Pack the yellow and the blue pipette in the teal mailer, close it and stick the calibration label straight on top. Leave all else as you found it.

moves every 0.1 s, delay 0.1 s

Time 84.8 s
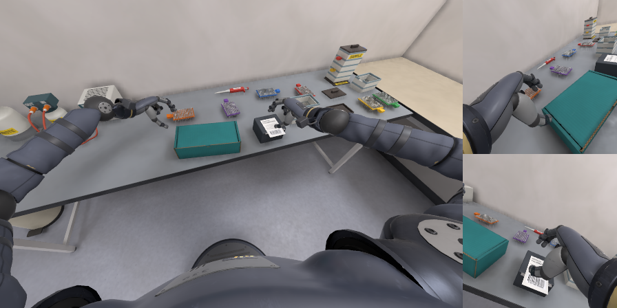C554 R549603365459583538478451584053t515512624i524580625m506581625r490540566l478539559e633562274 L441605371549586513476528407066t515494624i523413625m506413625r490460566l478461560e382574269

R515514486514507493500
R513518487515507493500
R512521488515507493500
R511522489514506493500
R506515492509504495500
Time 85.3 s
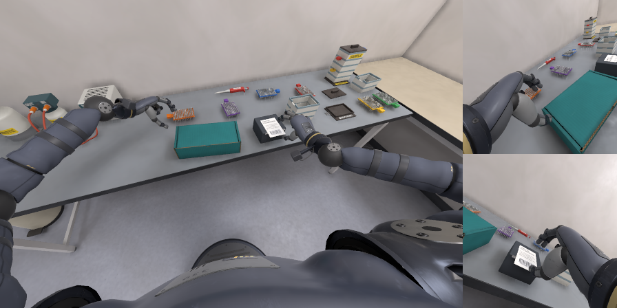C554 R558612358477574563481433571053t515512624i524580625m506581625r490540566l478539559e635565266 L441605371549586513476528407066t515494624i523413625m506413625r490460566l478461560e382574269

R502506497504502498500
hold
hold
R499510504t500503500i500497500m500498500
R498521507t500506500i500495500m500495500
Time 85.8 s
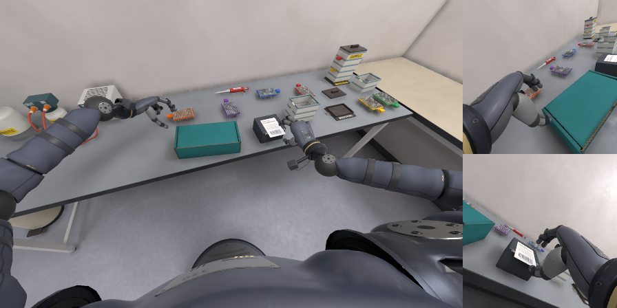C554 R559615357481571568481429568053t515513624i524580625m506581625r490540566l478539559e635568265 L441605371549586513476528407066t515494624i523413625m506413625r490460566l478461560e382574269

R498525509i500495500
R497523510t499504500i500495500m500495500
R497515510t499504500i500495500m500495500
R496507511i500495500m500495500
R496502511t500503500i500495500m500495500
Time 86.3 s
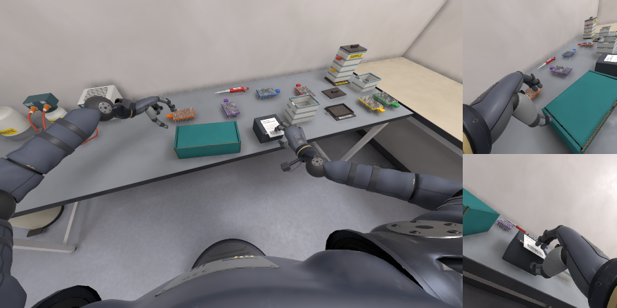C554 R558626363481571568481429568038t515520624i524572625m506573625r490540566l478539559e631577268 L441605371549586513476528407066t515494624i523413625m506413625r490460566l478461560e382574269

R497500510t500504500i500495500m500495500
R499498506i500495500m500495500
R500498501t500504500i500495500m500495500
R501498499t500504500i500495500m500495500
R501497499t500504500i500495500m500495500
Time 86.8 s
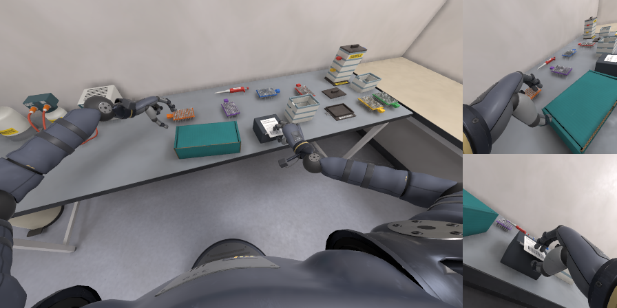C554 R557626366481571568480429568025t515525624i524564625m506565625r490540566l478539559e629580270 L441605371549586513476528407066t515494624i523413625m506413625r490460566l478461560e382574269

R500497499t500504500i500495500m500495500
R500497499t500504500i500495500m500495500
R500497499t500504500i500495500m500495500
R500497499t500505500i500495500m500495500
R500498499t500505500i500495500m500495500
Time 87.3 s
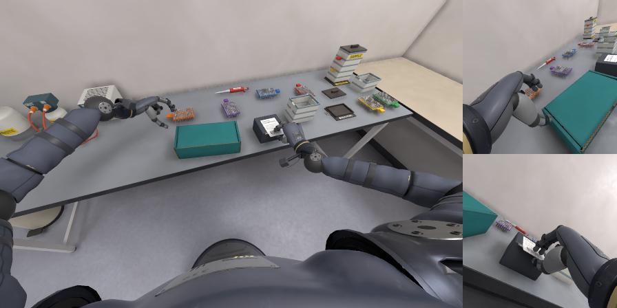C554 R557624366481571568480429568011t515531624i524556626m506557625r490540566l478539559e630579270 L441605371549586513476528407066t515494624i523413625m506413625r490460566l478461560e382574269

R500498499t500505500i500495500m500495500
R500497499t500505500m500496500
Rt500505500i499498500
R500499500t500506500m500500499
Rt500503499i499497499m500498499
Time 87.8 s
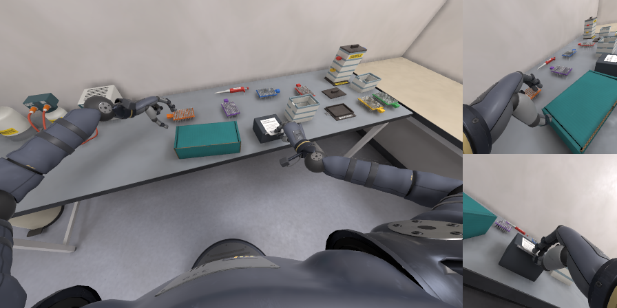C554 R557623365481571568480429568001t515536625i524552626m506552626r490540566l478539559e630578269 L441605371549586513476528407066t515494624i523413625m506413625r490460566l478461560e382574269

Rt501506498i499494498m500495498r500500499l501500499
Rt501510496i498492497m500493497r500500497l501500497
R500499500t501511496 Lt500494500i500505500m500504500
R500492501t501511496m499494497r500500497l500500497 Lt500486500i500513500m500512500
R499485503r500500497 Lt500487500i500513500m500512500
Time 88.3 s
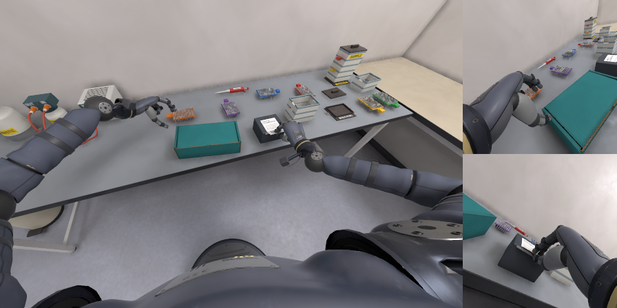C554 R557622366481571568481429568000t515538624i524551626m507551625r490540563l479540557e630578269 L441605371549586513476528407060t515491624i523416625m506416625r490460566l478461560e382574269

R498479505l500500498 Lt500489500i500512500m500512500
R498477506r500500497l501501498 Lt500491500i500505500m500505500
R497475509 Lt500497500i500504500m500505500
R497473510r500501497l500501498 Lt500498500i500504500m500504500
R497470509 Lt500501500i500499500m500501500
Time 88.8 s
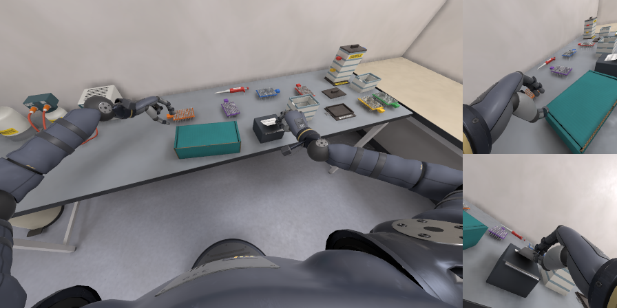C554 R556610370481571568480429568000t515539624i523550626m506550625r490540559l479540553e631574271 L441605371549586513476528407031t515476624i523430625m506430625r490460566l478461560e382574269

R495468507 Lt501494499i500502500m500503499r500500499l501500499
R483471503500501500500t501509497r499501499l500501499 Lt500498500m500501500r499500500l501500500
R469478499500502500500e488507521 Lt500495499i500503499m500503499r500499500l500500499
R457488497500502500500 Lt501488497i499507498m500507498r500499498l500500498
R450496496500503500500r500502499l500500499 Lt500499500i500501500m500501500r500500501l501500500
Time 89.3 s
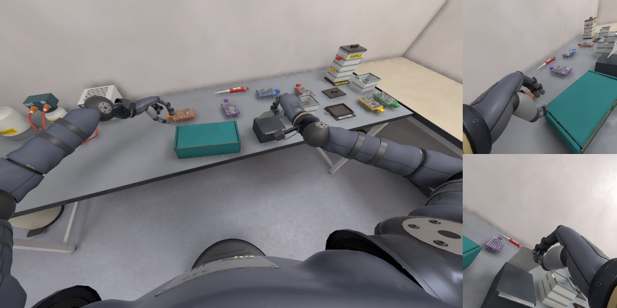C554 R546596372482571568482429568000t515539624i523550626m506550625r490541557l478542552e629572277 L441605371549586513476528407023t515472623i523434625m506434625r490460566l479461559e381574269

R447500495500503500500 Lt500495499i500503500m500502499r500500499l500500499
R448500495501503500500e458529532 Lt499507502i501496501m500496501r500500501l500500501
R448500494501504500500e454526531 Lr500500501
R448499494500504500500e450524528
R448500495500503500500e447521524
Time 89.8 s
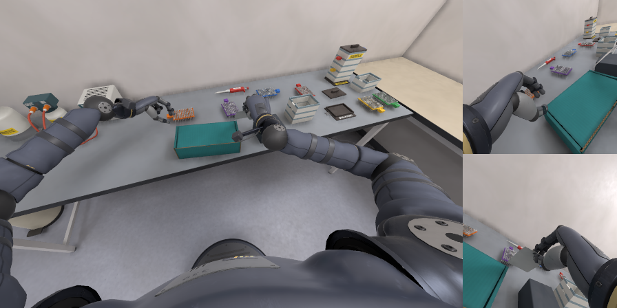C554 R517596369486571570486429569000t515539624i523550626m506550625r490543556l478542551e608588295 L441605371549586513476528407024t515472624i524433625m506434625r490460566l479461559e382574269

R448500495500503500500e446518521
R448500494500503500500e444515518
R448500494500503500500e443511515
R448500495500503500500e443508511
R452500495500503500500e447505507
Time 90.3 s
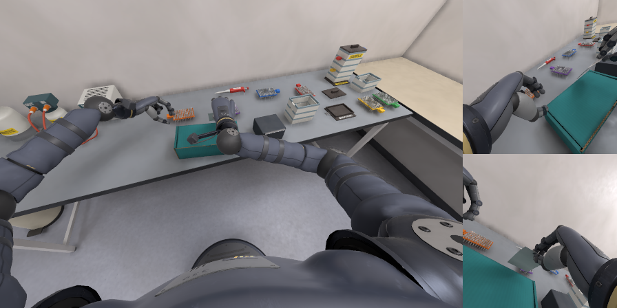C554 R489596367491571570490429570000t515539624i523550626m506550625r490543556l478542551e578597307 L441605371549586513476528407026t515473624i524433625m506433625r490460566l479461559e382574269

R470499496e468502503
hold
R501500500
hold
hold
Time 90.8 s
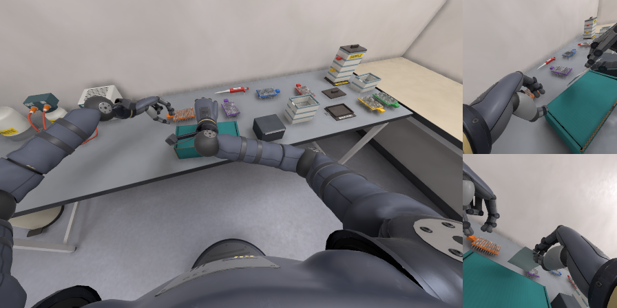C554 R478596366492571570492429570000t515539624i523550626m506550625r490543556l478542551e563598309 L441605371549586513476528407026t515473624i524433625m506433625r490460566l479461559e381574269

hold
R500510500
R502519499500499500500
R502519495t500508497i499495498
R502515491
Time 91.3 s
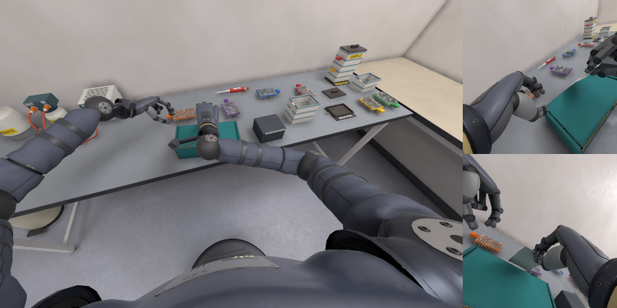C554 R479601366492571570491429570000t515539624i523550625m506550625r490543556l478542551e564600307 L441605371549586513476528407026t515473624i524433625m506433625r490460566l479461559e382574269

R501513489
R501512489e503504496
R501507493
hold
hold
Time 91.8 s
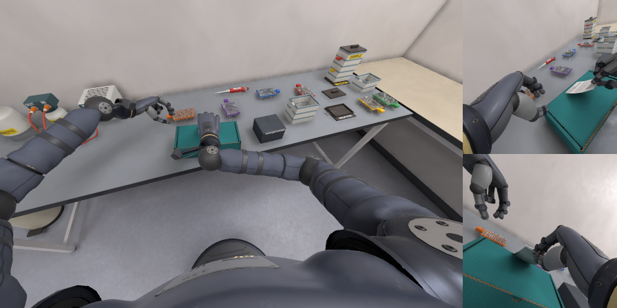C554 R479607361491571570491429570000t515539624i524550625m506550625r490543556l478542551e566603305 L441605371549586513476528407026t515473624i524433625m506433625r490460566l479461559e382574269

hold
R500504497500502500500 L512504500
R501508494500503500500 L525508500
R501510493500502500500 L530510501
R502511494500502500500 L529510502500499500500
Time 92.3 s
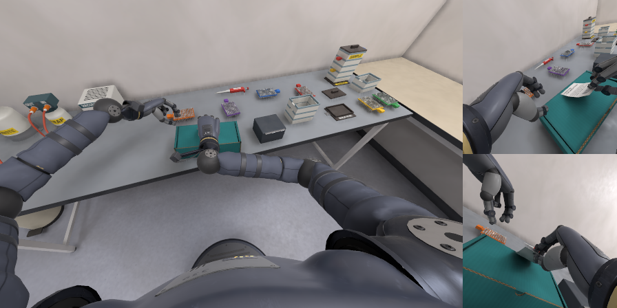C554 R479609359493571570493429570000t515539624i524550625m506550625r490543556l478542551e565604304 L448608371549586513476528407026t515473624i524433625m506433625r490460566l479461559e383575270

R501511495 L529511501
R500512495 L529511501
R500512496 L528511502
R501512497 L528511503
R501511497 L528512503e514506512
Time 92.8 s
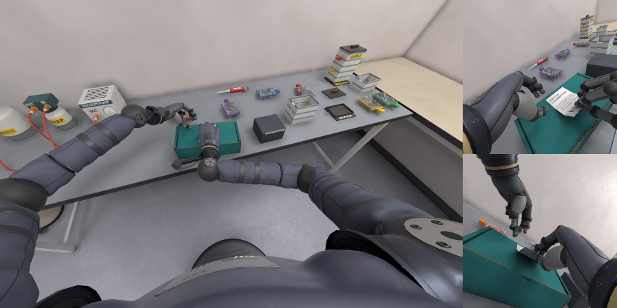C554 R480615357494571570494429570000t515539624i524550625m506550625r490543556l478542551e565608301 L464614372549586513476527407026t515473624i524433625m506433625r490460566l479461559e389579276

R501511497 L526511502e513505511
R501507498 L517510502
L507510501
L502510500
L501509500
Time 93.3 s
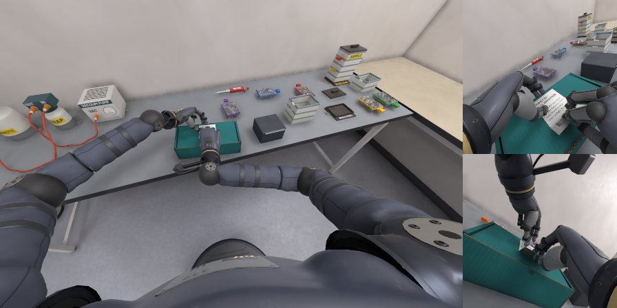C554 R480619356494571570494429570000t515539624i524550625m506550625r490543556l478542551e565609299 L473620373549586513476527407026t515473624i524433625m506433625r490460566l479461559e395582280

L501506500
hold
hold
R500499501t500504499i499498500m500497499 L501504500495500499500t499502501
R500498501t501500500i500499500m500499500 L501504502490500499500
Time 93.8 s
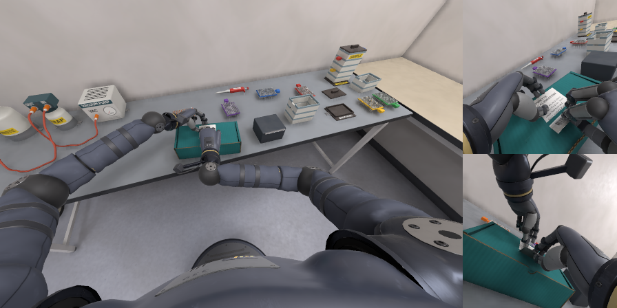C554 R480619356494571570494429570000t515539624i524550625m506550625r490543556l478542551e566609299 L473621373549586513477527407024t516472624i524433625m506433625r490460566l479461559e396583280

R500498501t500498500i500501500m500502500 L501504502489500499500t499503501
R500498500t500497500i500504500m500503500 L501504502490500499500
R500498499t500497500i500505500m500505500 L500504500496500500500t499504500
R500497498t500493500i501515501m500511500r500499502l500499501e500497503 L501503499502501501500
R500496498t500483500i501521500m500518500r500500504l501497503 L501504498505500501500
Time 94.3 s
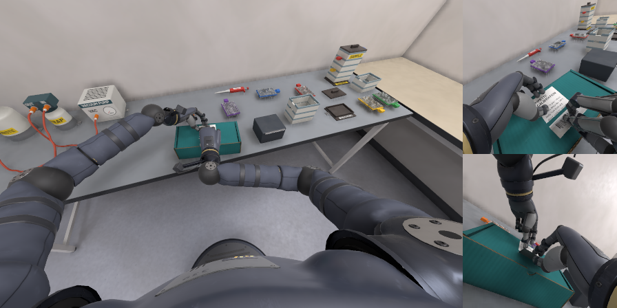C554 R480618356494571570494429571004t515533624i523550626m506555625r490543556l478542551e565609299 L473621374550587501477514404025t516472624i524433625m506433625r490460566l479461559e398580284

R500497497t501476499i500522499m500516500r500499503l501498505 L500504498506500501500t498504501
R501497492t501478498i500515499m500513500r500498506 L500505498504500500500
R501497487t500485498m500507500l500500502
R502497484r500501503l500500502 Lt494499500
R502496484r500500502 Lt491495499
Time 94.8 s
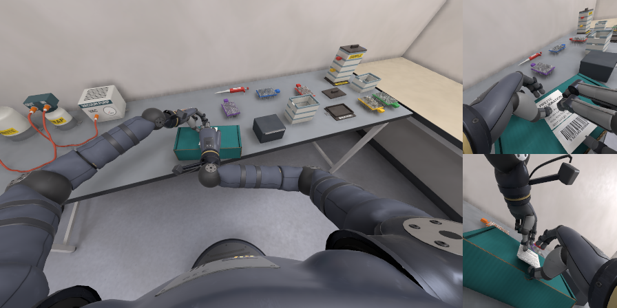C554 R480617353494570571494429570052t516509623i524576625m506575625r490540563l478539556e566609300 L474621373550586506477520405033t521481625i524433625m506433625r490460566l479461559e397582282

R502497486t499500500r500500502l500500502 Lt490493499
R501500489t500510501 Lt490495499
R500509494t500512501r500499501l501500502 Lt490495499
R500518499t500509501e502502497 Lt491498499
R500523502 Lt491500499
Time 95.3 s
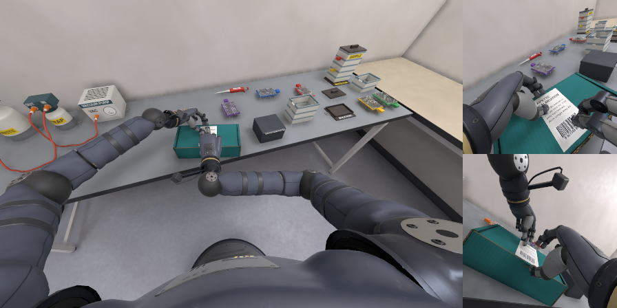C554 R481618346494571570494429570047t515514624i524576625m506576625r490540566l479539559e566611297 L474621374550586506477520405024t516472624i524433625m506433625r490460566l479461559e397582282

R500523503
R499520502t500501500
R499515502 Lt492501499
R499512503 Lt492501500
R499510503 Lt492503500
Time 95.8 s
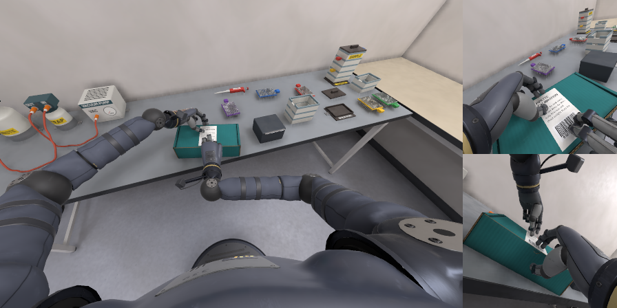C554 R481628347494571571494429570044t515517624i524576625m506576625r490540566l479539559e567613295 L474621374550586507477521405023t514471623i524433625m506433625r490460566l479461559e397582282

R500506502
R500503501 Lt493504500
R500495500 Lt494505501
R501486499m500497500e501496506 Lt494506501
R502479498m500499500e502494508 Lt494506501
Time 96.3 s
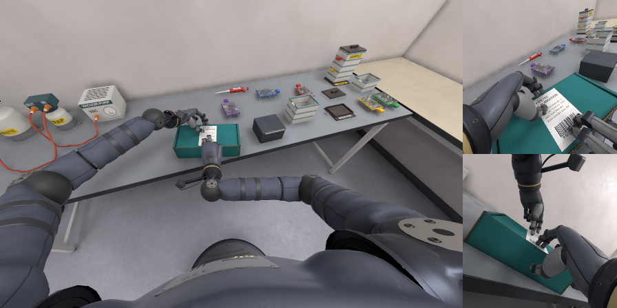C554 R481627347494571571494429570044t515517624i524576625m506577625r490540566l479539559e566613294 L474621374550586507477521405023t514471624i524433625m506433625r490460566l479461559e397582282

R504478497e504494506
R512478498 Lt494507501
R519480499
R523481500 Lt494507501
R523482501 Lt494508500
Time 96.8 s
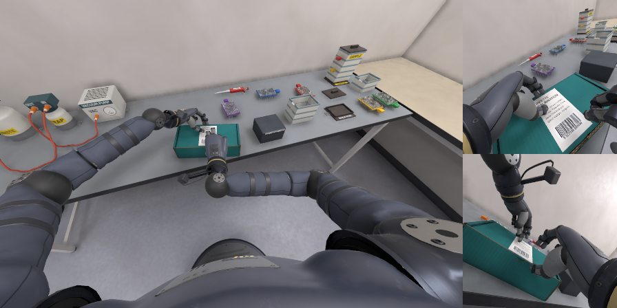C554 R487616345494571570494429571044t515517624i524576625m506576625r490540566l479539559e571610297 L474621374550586507477521405024t514472624i524433625m506433625r490460566l479461559e397582282

R514489501
R504497501 Lt495509500
Lt495509501
hold
hold
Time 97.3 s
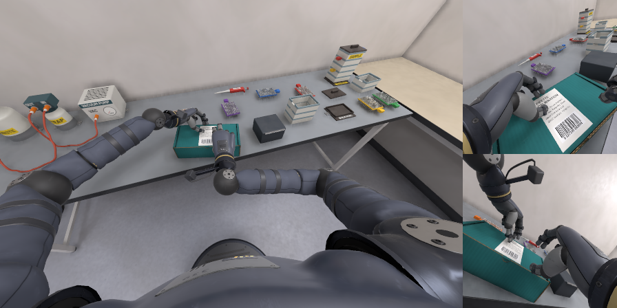C554 R492612345494571570494429571044t515517624i524576625m506576625r490540566l479539559e577609297 L474621374550586507477521405025t515472624i524433625m506433625r490460566l479461559e397582282

hold
R514494502t500492500i500508500m500509500e515493502 L498485499t495521501i500490501m500490501
R529487504e530487502 L494467498t495531499i500483500m500483500
R535483505m500506500e535485499 L484460496t501518499
R535483504e534485496 L473467492t504502500
R534484504e535483495 L463475491t504493500i500498500
